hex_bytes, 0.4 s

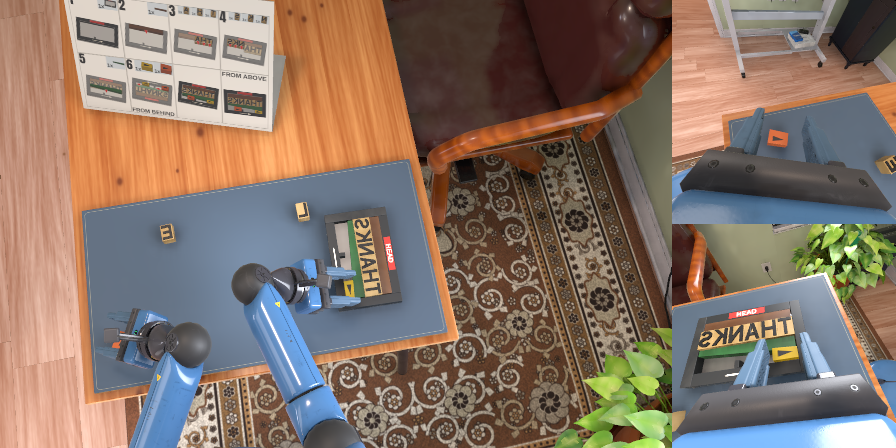R 31 1411 341, 78 62 12, 15 0 -99, 44. L -411 1361 241, -77 61 19, 23 0 97, 54. Base. Camera 2211, 0 95 32, 100 0 0

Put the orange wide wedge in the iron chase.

9988D875C95682F6FC7778008008008008008006CE800800800
